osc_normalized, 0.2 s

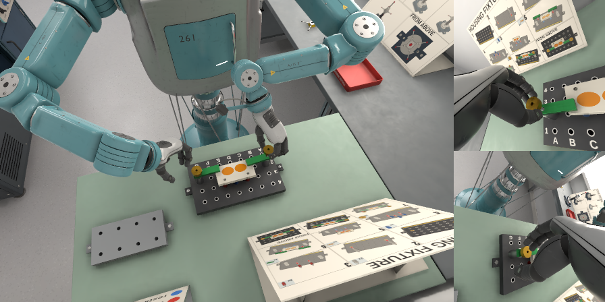R 462 -154 136, 20 7 -98, -73 68 -10, 41, tips 15 19 124, 24 75 125, 6 75 125. L 454 102 110, 0 0 -100, -87 -50 0, 22, tips 15 -28 124, 24 -65 125, 6 -65 125. Base. Camera 777 -79 719, -50 9 -86, 26 97 -4

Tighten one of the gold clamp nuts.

[-0.018, 0.089, -0.018, -0.042, 0.099, 0.192, 0.14, 0.000, 0.000, 0.000, 0.000, 0.000, 0.000, 0.000, 0.000, 0.000, 0.000, 0.000, 0.000, 0.000, 0.000, 0.000, 0.85, 0.000, 0.000, 0.000, 0.000, 0.000, 0.000, 0.000, 0.000, 0.000, 0.000, 0.000, 0.000]
